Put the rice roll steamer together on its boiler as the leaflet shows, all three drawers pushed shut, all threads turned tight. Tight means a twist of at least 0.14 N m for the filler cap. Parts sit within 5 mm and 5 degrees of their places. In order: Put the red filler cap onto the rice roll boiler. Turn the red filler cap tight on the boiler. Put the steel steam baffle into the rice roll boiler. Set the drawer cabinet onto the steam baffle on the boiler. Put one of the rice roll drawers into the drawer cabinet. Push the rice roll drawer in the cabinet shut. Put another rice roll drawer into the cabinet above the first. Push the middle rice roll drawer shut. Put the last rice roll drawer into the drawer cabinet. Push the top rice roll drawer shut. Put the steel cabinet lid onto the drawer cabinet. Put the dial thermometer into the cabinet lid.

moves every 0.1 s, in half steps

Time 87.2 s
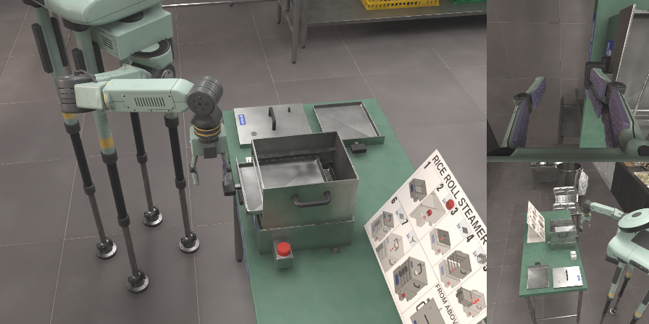C541 R473731502500600499599500513062e391688535

R451524493
R485536496
R510542500
R531530505
R545510508
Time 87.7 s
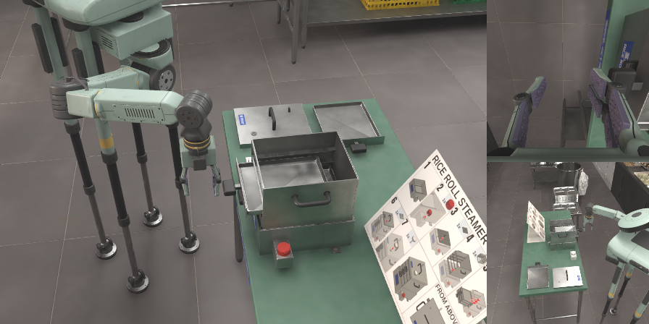C541 R470739501500600500599500513062e388693535

R549502507
R548502506
R537502504
R525500504
R514500502
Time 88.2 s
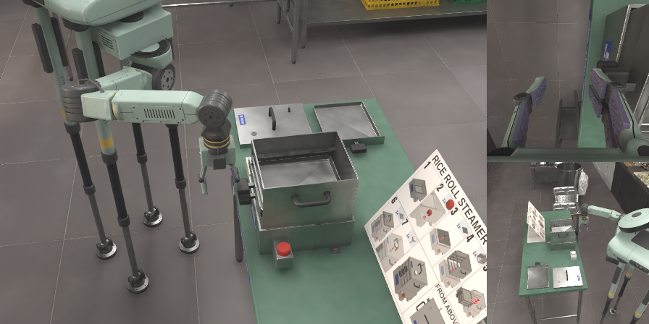C541 R481740503500600500599500513062e397692532

R508500501
R504500499
hold
hold
R490496500
R478490500499502498500
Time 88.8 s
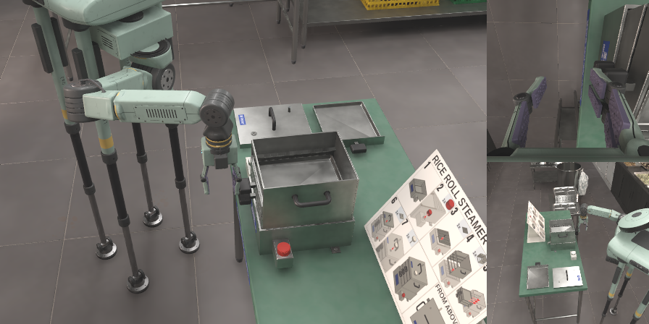C541 R482740503500600500599500513062e397692532

R476480514499506498500
R482474534500512500507e479476519
R490466563501522502500e481462525
R499460583502528499500e486464525
R511460597502532499500e497484509
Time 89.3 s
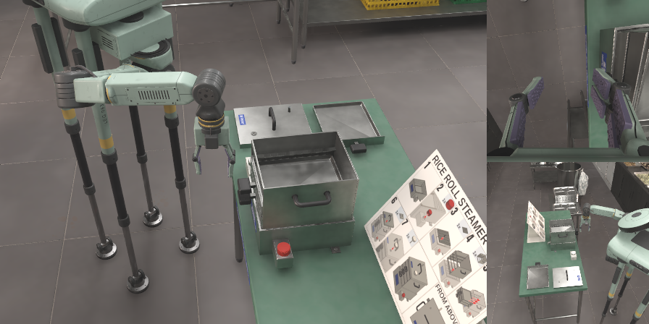C541 R478731516501600499600499498069e391685537

R521466600501534502500e512490499
R535474603501534502500e531494488
R547482599503532500500e544490486
R558492591503532500500e562492481
R568502584502532499500e581504473
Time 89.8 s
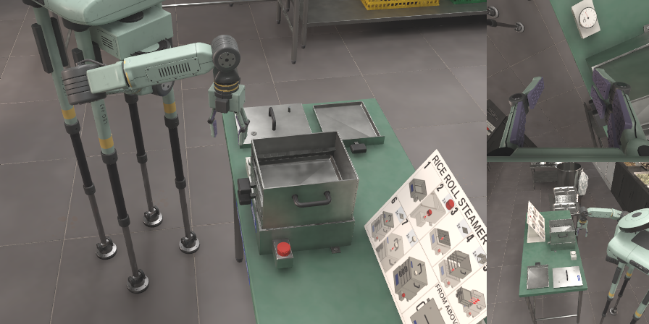C541 R488725542500600499594500467069e400682535

R580510576502532499500e594506474
R587516566502532499500e602506478
R590522556502530499500e606508485
R593526550502530499500e609518488
R596530543502530499500e609522495
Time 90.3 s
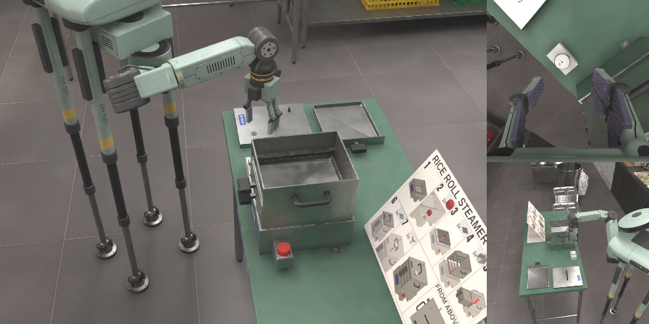C541 R512730559499600500580500441069e429684530

R599532541500530497500e605512507
R600534538500530497500e598508515
R598534536499528498500e602528514
R596534533499528498500e599534519
R599538534500530497500
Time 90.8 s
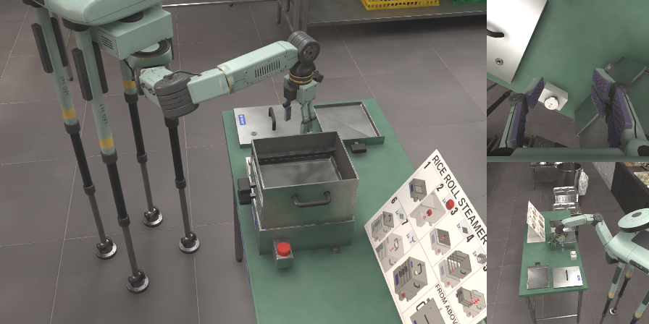C541 R539739570499600500561501420069e458690533

R599538534500530497500
R596536533499528498500
R598536532499528498500
R601538532499530496500
R599538534499530496500
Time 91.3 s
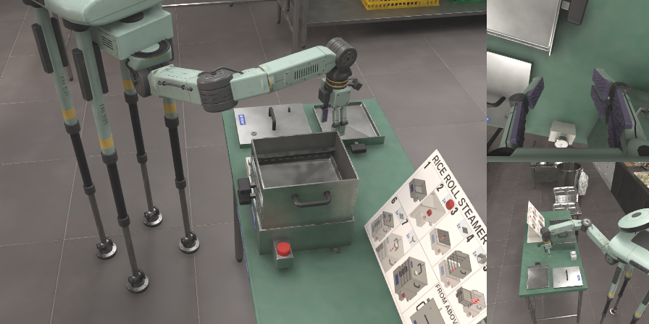C541 R566749579499600500536501407069e483695546

R598538532499530498500
R591542529499528498500
R580544524499524496500
R555538516499516496500
R531532505
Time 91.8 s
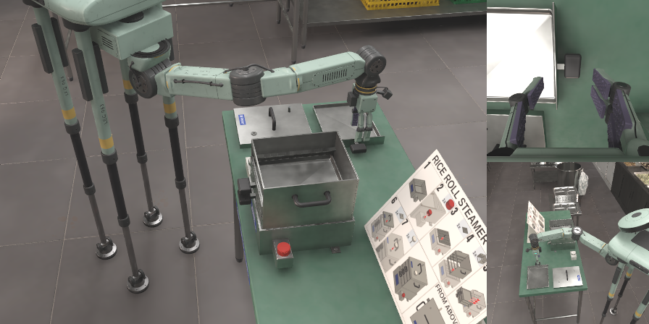C541 R588760587499600500513501401069e501703565

R513516498499502498500
R503506498
hold
hold
hold
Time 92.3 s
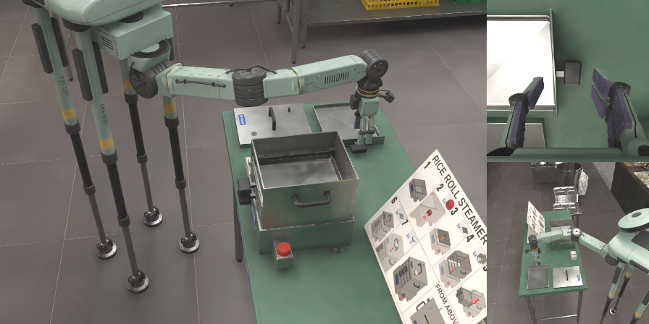C541 R589762587500600500512500401069e502705566

hold
R498510501
R498524501
R498538501
R497546502
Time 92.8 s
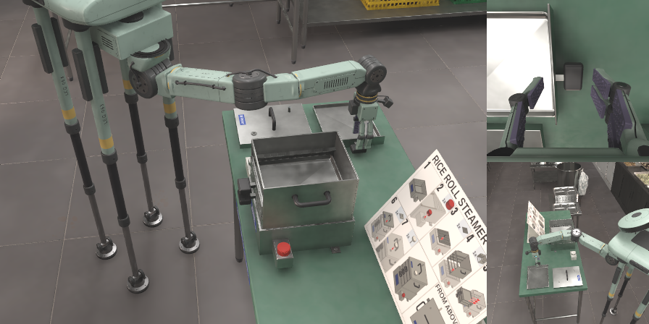C541 R589768588500600500512500401069e502707564

R497544500
R499538498
R500524500
R500514500
R500506500
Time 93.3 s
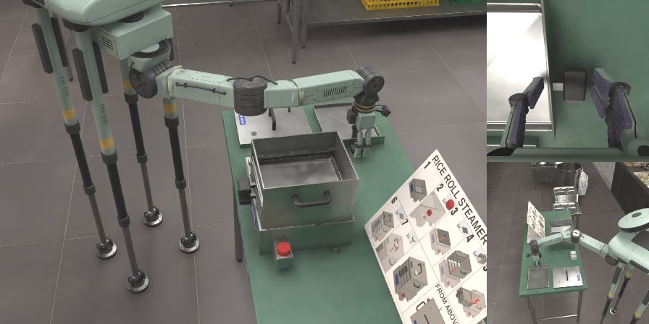C541 R589776587500600500512500401069e502711563

R500502500
R500500500500500500460
R500500500500500500460
R500500500500500500460
R500500500500500500460
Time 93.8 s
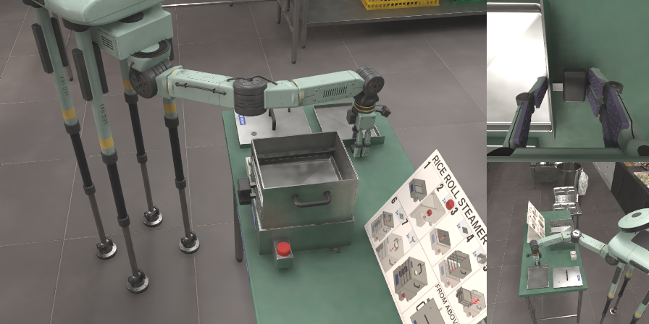C541 R589776587500600500512500401053e502711563

R500500500500500500460
R500500500500500500460
R500500500500500500490
R500500500500500500490
R500500500500500500490
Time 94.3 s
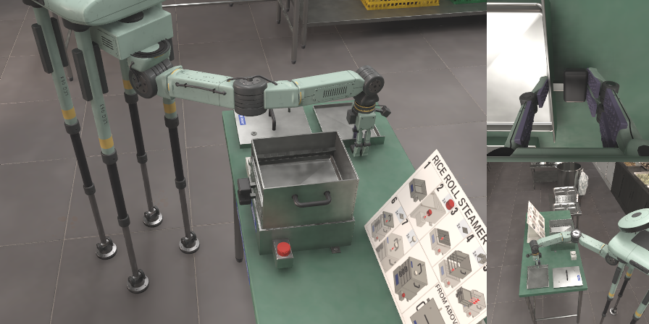C541 R589776587500600500512500401051e502711563

hold
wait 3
R500486500
R500470500
R498456501
R492450499
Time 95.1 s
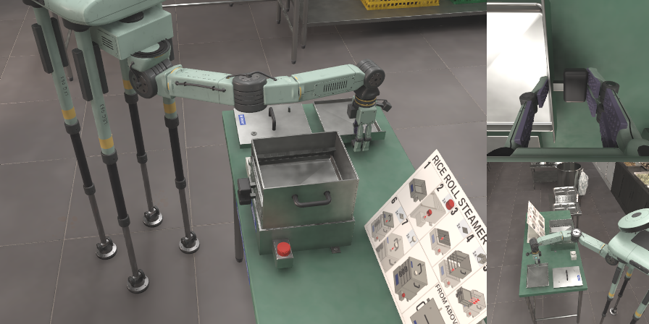C541 R589771587500600499512499401051e502708564

R468448488503504500500
R444450478503506500500
R421456470503508500500
R407460467503510500500
R402464464504510502500
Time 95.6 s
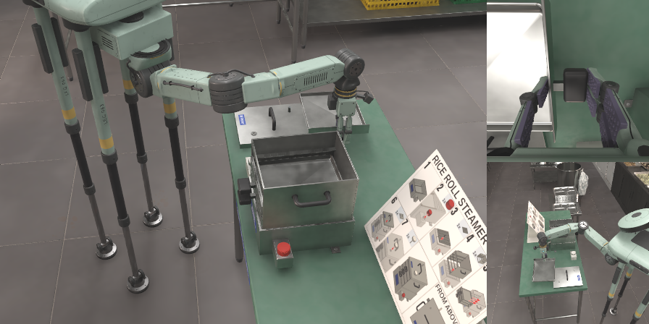C541 R569758581501600499505499400051e487698549

R400466465504508502500
R400468465502508503500
R397470464502510503500
R399470463504510502500e410504448
R398472462504510502500e407514450
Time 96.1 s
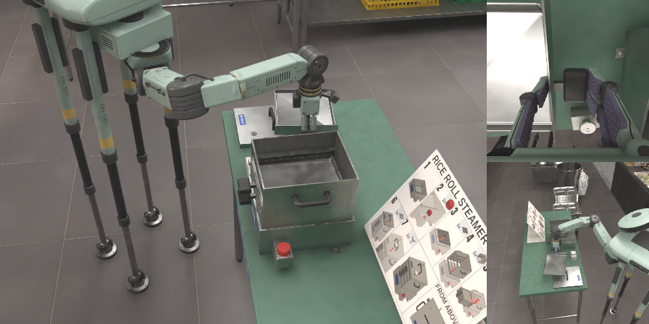C541 R542749571501600500497500400051e462692534

R400474462502510503500e406502463
R400472462501510502500
R399472460501510502500
R398474459504510502500
R401476456504512502500
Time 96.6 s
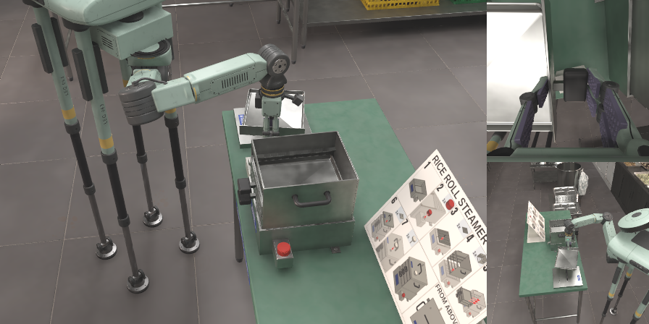C541 R514743560500600500487500401051e434691527

R402476454503514500500
R404478453501514502500
R404480450501516502500
R407480447503516500500
R405480444503516500500e391504529
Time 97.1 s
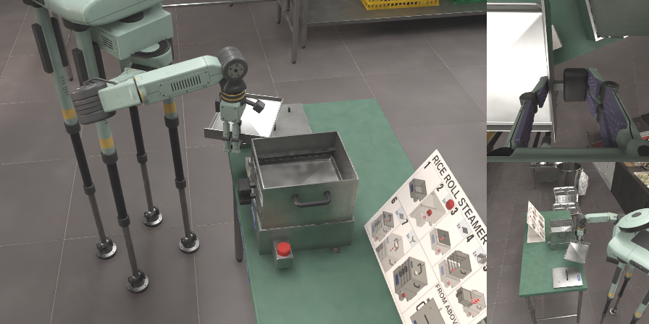C541 R488737546501600500474500404051e403692530

R408480445503518500500e400502535
R408480442501518502500
R407482440501518502500
R410484441503518500500
R409484439503520500500e423504551
